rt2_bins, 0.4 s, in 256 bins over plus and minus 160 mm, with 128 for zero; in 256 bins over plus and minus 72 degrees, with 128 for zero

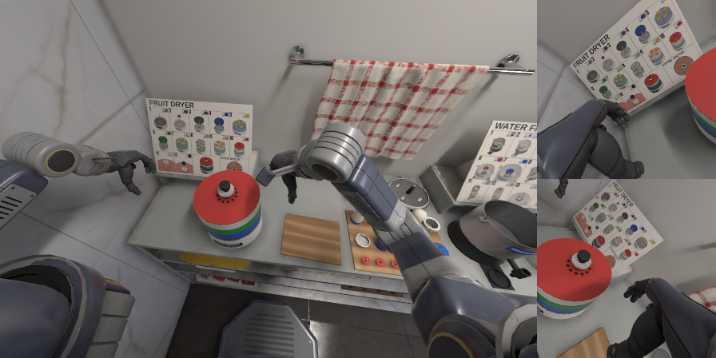R 415 -4 1111, 1 0 -100, 88 47 1, 80, tips 15 -1 124, 24 94 126, 6 94 125, -10 40 66, -21 39 59. L 428 414 1073, 0 0 -100, -100 -7 0, 69, tips 15 -5 124, 24 -88 125, 6 -89 125, -10 -40 66, -21 -39 59. Base. Head 5 50. Camera 110 9 1501, 64 6 -77, 9 -100 0

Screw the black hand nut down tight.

0 125 113 128 128 128 129 43 128 128 128 128 128 128 128 128 128 128 128 128 128 128 128 128 128 128 128 128 128 73 128 128 128 128 128 128 128 128 128 128 128 128 128 128 128 128 128 128 128 128
